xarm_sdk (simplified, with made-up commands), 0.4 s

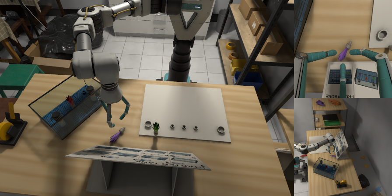R 703 -291 108, 8 -5 -100, 50 87 0, 40, tips 0 -26 199, 23 13 199, -23 13 199. Base. Camera 1099 -82 795, -61 -10 -79, -14 99 -2
arm.set_servo_cartesian([702.9, -291.1, 108.2, -180.0, 5.4, 150.2])
arm.set_gripper_position(194)
arm.move_thumb(0.0, -26.2, 199.1)
arm.move_index(23.1, 13.4, 199.3)
arm.move_middle(-22.8, 12.8, 199.2)
base.move(0.0, 0.0, 0.0)

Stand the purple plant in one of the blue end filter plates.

arm.set_servo_cartesian([703.4, -272.0, 58.2, -180.3, 2.7, 151.4])
arm.set_gripper_position(196)
arm.move_thumb(0.0, -26.1, 199.2)
arm.move_index(23.9, 13.8, 199.0)
arm.move_middle(-22.8, 12.6, 199.2)
base.move(0.1, -0.2, 0.0)
